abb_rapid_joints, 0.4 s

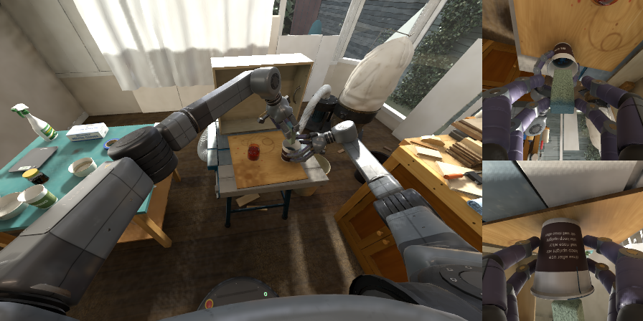R joints 38 43 -25 44 -75 85 -10, 719 -364 59, 21 79 -58, -97 26 0, 68, tips 22 -45 175, 22 42 176, -22 45 176, -22 -48 176. L joints 81 -6 -73 44 -95 68 60, 706 -303 225, 14 -50 -86, 97 25 1, 60, tips 22 40 176, 22 -40 176, -22 -30 177, -22 30 177. Torso joints 680. Camera 130 -12 662, 68 -9 -73, -14 -99 0
T_ROB_R: MoveAbsJ [37.5,43.3,-24.6,44.0,-75.4,85.2,-9.9], vmax, fine, tool0;
T_ROB_R: g_MoveTo 68.1;
T_ROB_R: Set_thumb [22.1,-45.1,175.5];
T_ROB_R: Set_index [22.1,42.2,175.7];
T_ROB_R: Set_middle [-22.1,45.3,175.7];
T_ROB_R: Set_ring [-22.1,-48.4,176.2];
T_ROB_L: MoveAbsJ [80.9,-6.2,-73.0,43.9,-94.7,67.8,59.9], vmax, fine, tool0;
T_ROB_L: g_MoveTo 60.2;
T_ROB_L: Set_thumb [22.1,39.8,176.0];
T_ROB_L: Set_index [22.1,-39.6,176.1];
T_ROB_L: Set_middle [-22.1,-29.9,176.6];
T_ROB_L: Set_ring [-22.1,30.0,176.6];
Set_torso [680.1];

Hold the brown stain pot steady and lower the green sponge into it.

T_ROB_R: g_MoveTo 53.6;
T_ROB_R: Set_thumb [22.1,-43.3,175.2];
T_ROB_R: Set_index [22.1,36.7,175.4];
T_ROB_R: Set_middle [-22.1,39.7,175.0];
T_ROB_R: Set_ring [-22.1,-39.6,175.5];
T_ROB_L: MoveAbsJ [80.6,-6.5,-72.8,43.6,-94.6,67.3,60.3], vmax, fine, tool0;
T_ROB_L: g_MoveTo 60.4;
T_ROB_L: Set_thumb [22.1,40.0,176.1];
T_ROB_L: Set_index [22.1,-40.0,176.1];
T_ROB_L: Set_middle [-22.1,-27.1,176.1];
T_ROB_L: Set_ring [-22.1,27.1,176.1];
